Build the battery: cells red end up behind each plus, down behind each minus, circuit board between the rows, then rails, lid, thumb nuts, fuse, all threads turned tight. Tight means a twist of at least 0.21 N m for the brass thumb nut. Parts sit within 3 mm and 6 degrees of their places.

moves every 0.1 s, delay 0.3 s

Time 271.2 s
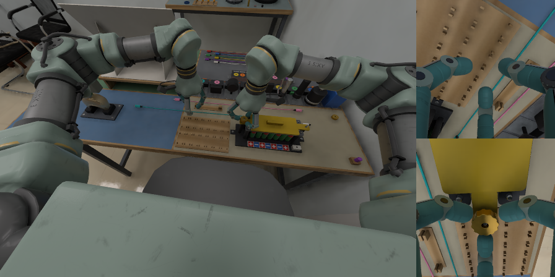C559 R536605332500600500445500417031t500477632i520512632m479512632e601550306 L485602347500600500421500562033t500524646i521488646m478487647e417547329

R500498499500429500500
R500499499500429500500
R500499499500430501500
R500499499500430501500
R500499499500430501500
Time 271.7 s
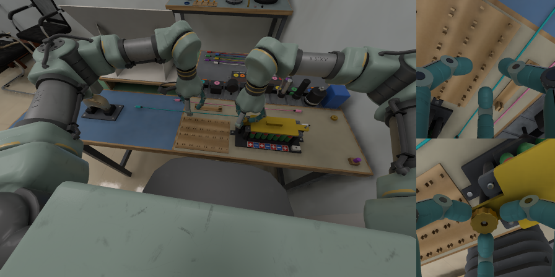C559 R536605332500600500560500420032t500476633i521512633m479512632e601540306 L485603347500600500421500562033t500524646i521488646m478487647e417547329

R500498499501429500500
R500498499500429500500
R500498499500429500500
R500499499500430500500e498492499
R500499499500430500500
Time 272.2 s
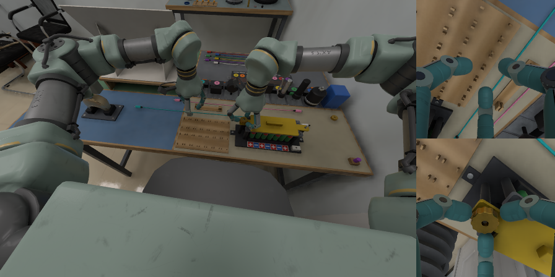C559 R536605332500600500598500519032t500476633i521513633m479512632e600533306 L485603347500600500421500562033t500524646i521488646m478487647e417547329

R500499499500429500500
R500498499500429500500
R500500498500429500500t500505500i496497500m504498500
R500501498500430500500
R500500499500437500500t500505500i496497500m504498500
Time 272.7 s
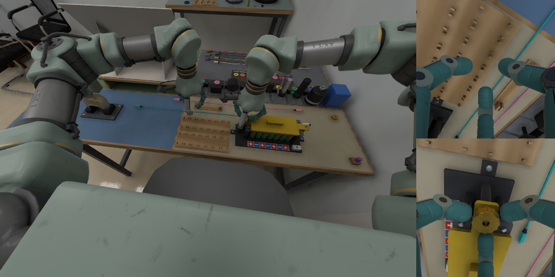C559 R536604333500600500525500597032t500476633i521513633m479512632e598527305 L485602347500600500421500562033t500524646i521488646m478487647e417546329

R501499499500459500500t500503500i498499500m504498500
Rt500500499i497498498m502499499
Rt500502498i494496496m505497497
Rt500503497i492495495m507497496
Ri493495495m506497496
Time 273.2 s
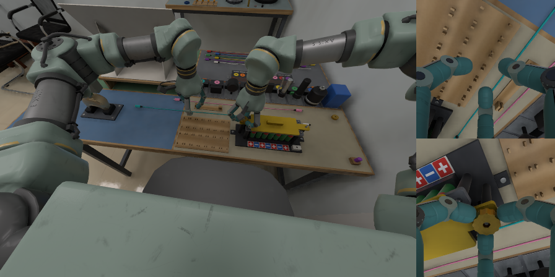C559 R536605333500600500448500585025t500481633i518511633m482510633e597524305 L485602347500600500421500562033t500524646i521488646m478487647e417546329

R500499499500507500500t500504498i492495495m507497496
R500499498500529500500t500504498
R500498498500551500500m507497496
R500498498500565500500
R500498498500568500500t500504497i491495494m507496495
R500498498500569500500t500505497i490495494m509495495
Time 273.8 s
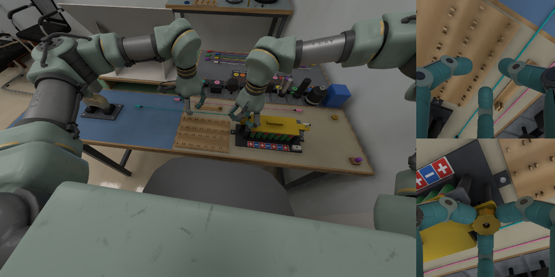C559 R536605333500600500466500594023t500481632i518510632m483510632e597525305 L485602347500600500421500562033t500524646i521488646m478487647e417546329

R501498499500569500500t500506497i488494493m510494494
R501499499501570500500
R501498499501570500500
R500498499501569500500t500506496m509495494
R501498499500569500500e504518501
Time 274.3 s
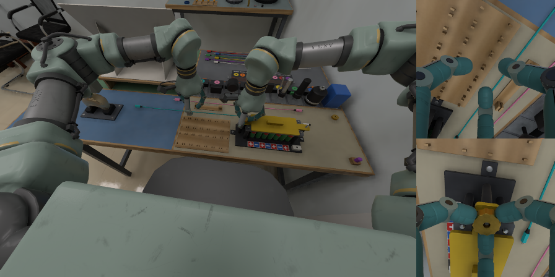C559 R536605332500600499567501574022t500481632i518509632m484509632e599530306 L485602347500600500421500562033t500524646i521488646m478487647e417546329

R501499499500569500500
R501499499500569500500
R501498499500569500500
R501498499500569500500
R501498499500569500500
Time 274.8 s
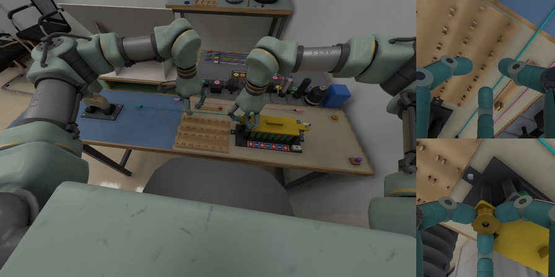C559 R536605332500600500597500474022t500480632i518509632m484509632e601537306 L485602347500600500421500562033t500524646i521488646m478487647e417546329

R501498499500569500500
R501498498500569499500
R501498498500566499500
R501499498500556500500
R501498498500546500500
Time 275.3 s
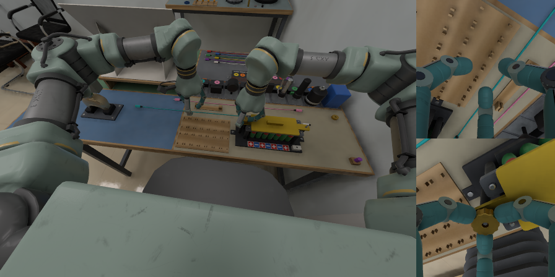C559 R536605332500600500522500402022t500480632i517508632m484509632e601544306 L485602347500600500421500562033t500524646i521488646m478487647e417546329

R501498498500539500500t500507496i488498493m508492493
R501498498500538500500
R501498499500537500500
R501498499500535500500i488501494m507488493
R500499499500496500500
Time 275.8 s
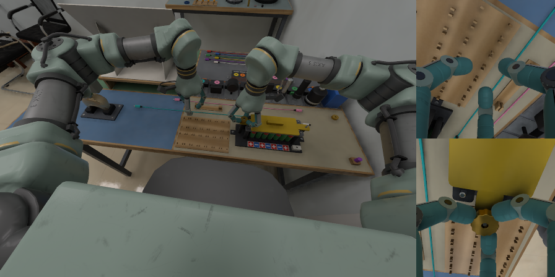C559 R536605332500600500450500414022t500481632i518505632m485513632e601548306 L485602347500600500421500562033t500524646i521488646m478487647e417546329

R500499499i488503495m506485493
hold
hold
hold
R499497500
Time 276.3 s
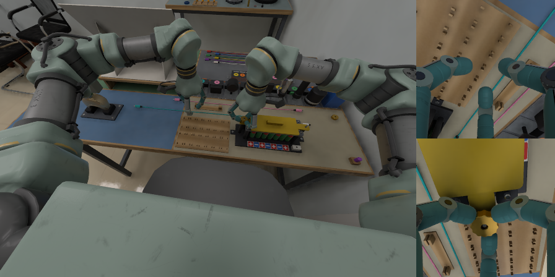C559 R536605332500600500433500426022t500481632i515507631m484512632e601550306 L485602347500600500421500562033t500524646i521488646m478487647e417546329

R499496500i491501495m507486492
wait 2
R499499500
R499501500
hold
Rt500505497i494500497m508492494
Rt500502499i498501499m502496498
R499498500500499500500t500499500i501500500m500500501
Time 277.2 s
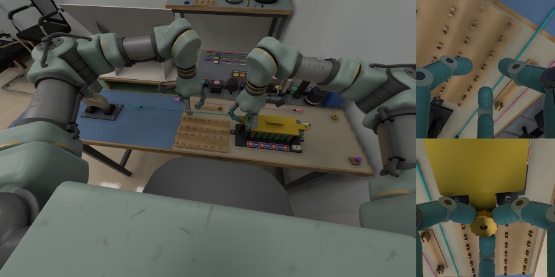C559 R536605332500600500434500425022t500480632i515507631m483512632e601550306 L485602347500600500421500562033t500524646i521488646m478487647e417546329

R499497500500492500500t500498500i501501500m498500500
R499497500500485500500t500497500i502502500m497501500
R499497501500479500500t500496500i503503500m496501500
R499498500500478500500t500505501i500502501m498498501
R499499499500477500500t500506501i500501501m498499501
R499500499501479500500i500501501
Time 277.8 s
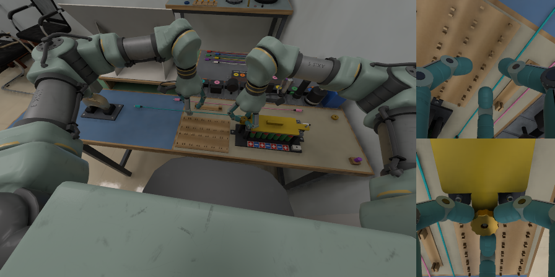C559 R536605333500600500443500418028t500478632i518509632m481513632e601548306 L485602347500600500421500562033t500524646i521488646m478487647e417546329

R500500499500485500500t500500499i499499499m501499499
Rt500502498i494496497m506497497
Rt500505496i490494494m510494494
Rt500506496
Rt500507496i490494494m508495495
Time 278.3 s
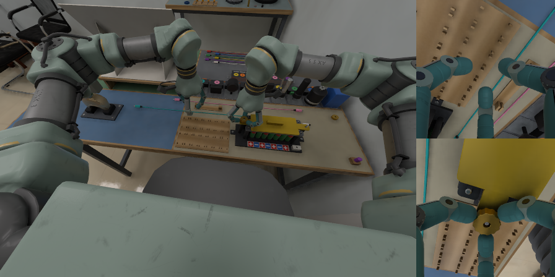C559 R536605333500600500471500404027t500481633i519511632m479512632e601546306 L485602347500600500421500562033t500524646i521488646m478487647e417546329

Rt500505497i492496495m506497497
hold
R499498499501501500500t500506497i491495495
R499498499501509500500t500507496i490494493m508495495
R499498499500517500500i489493492m509495494
R499498499500523500500t500509495i487493492m510494494
R499498499500524500500
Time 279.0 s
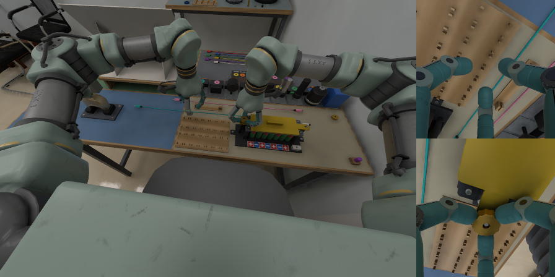C559 R536605333500600500468500405022t500482632i517509631m483510631e601546306 L485602347500600500421500562033t500524646i521488646m478487647e417546329

R500498498500524500500i486496492m508492494
R500498498500523500500i485496491
R500498498500519500500
R499498499500514500500i485499492m506488494
R499498499500510500500
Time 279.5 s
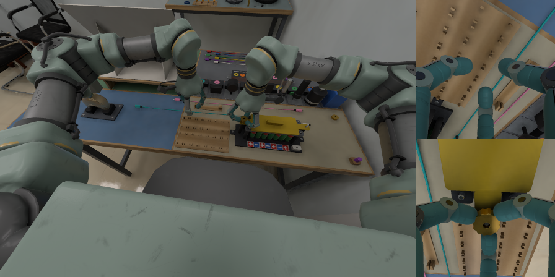C559 R536605333500600500439500420022t500482632i519506631m486513631e601548306 L485602347500600500421500562033t500524646i521488646m478487647e417546329

R499498499500509500500
R499498499500508499500i484501492m505487494
R499498499500508499500
R499498499500508500500m505486493
R499498499500509500500
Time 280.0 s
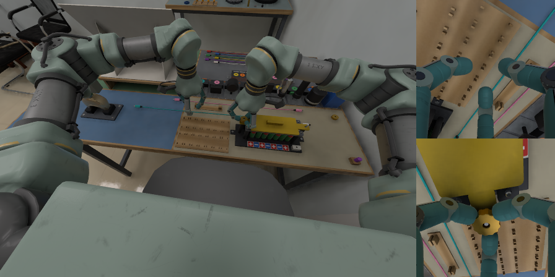C559 R536605333500600500424500435022t500482632i519505631m486513631e601550306 L485602347500600500421500562033t500524646i521488646m478487647e417546329

R499498499500509500500
R499498499500509500500i483502491
R499498499500509500500
R499498499500510500500
R499499499500498500500
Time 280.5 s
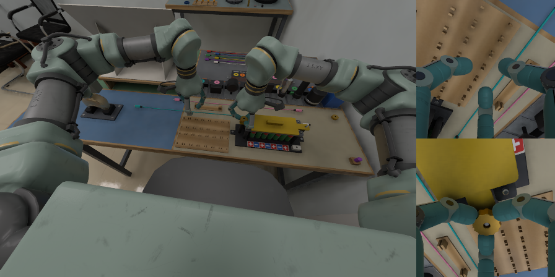C559 R536605333500600500416500445022t500482632i519506631m484510631e601551306 L485602347500600500421500562033t500524646i521488646m478487647e417546329

hold
hold
hold
hold
R499499499i486499492m511493493
